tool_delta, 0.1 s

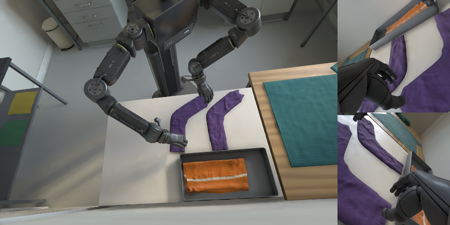R -70 885 249, 0 100 0, 100 0 -5, 35, tips 13 15 104, 17 63 106, 3 63 105, -11 64 102, -23 65 92. L 76 885 490, 0 100 0, -52 0 85, 36, tips 13 -15 105, 18 -64 105, 3 -64 105, -11 -64 102, -23 -66 92. Base. Camera 959, -12 90 42, 99 13 0

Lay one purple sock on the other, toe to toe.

R501501503500500500501t500500500i500500500m500500500r500500500l500500500 L499500503500500500499t500500500i500500500m500500500r500500500l500500500
